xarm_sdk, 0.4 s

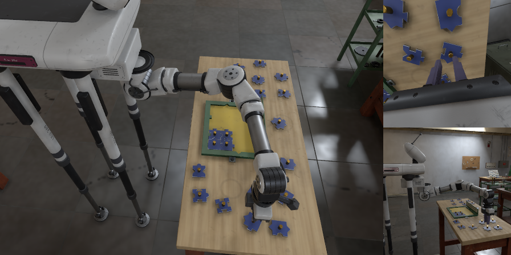R 681 -413 59, -1 1 -100, 1 -100 -1, 26. Base. Camera 510 -759 916, -6 62 -78, 100 9 0
arm.set_servo_cartesian([681.5, -413.3, 58.6, -179.7, 0.4, 0.3])
arm.set_gripper_position(201)
base.move(0.0, 0.0, 0.0)

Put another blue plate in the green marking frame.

arm.set_servo_cartesian([685.1, -422.7, 45.9, -180.0, 0.0, 0.3])
base.move(0.1, 0.0, 0.0)
